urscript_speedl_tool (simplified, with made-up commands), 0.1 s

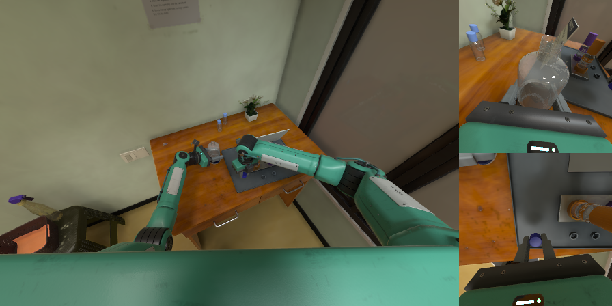R 70 709 426, 0 100 0, 88 0 48, 24. L -65 728 569, 78 37 51, 54 0 -84, 59. Base. Head -1 52. Camera 776, 0 79 62, 100 0 0

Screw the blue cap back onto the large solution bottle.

right: speedl(in_tool([0.128, -0.019, -0.080, 0.00, 0.00, -1.93]), a=5)
right: rq_move(255)
left: speedl(in_tool([0.000, 0.000, 0.000, 0.00, 0.00, 0.00]), a=5)
left: rq_move(131)
set_base([0.000, 0.000, 0.00])
set_head([0.00, 0.00])
